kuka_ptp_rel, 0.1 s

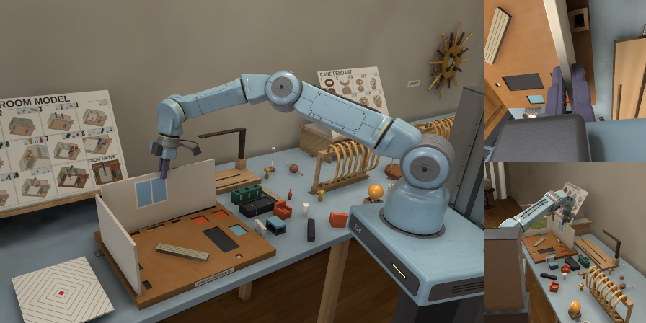R joints 46 70 30 48 -36 73 -67, 670 -369 158, 20 17 -97, 33 -94 -10, 7. Torso joints 586. Base. Camera 794 752 702, -29 -87 -40, -96 29 7

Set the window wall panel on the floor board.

PTP_REL {A1 -0.33, A2 0.57, A3 -0.11, A4 -1.28, A5 -0.17, A6 0.75, A7 -0.46}
GRIP(0.0)
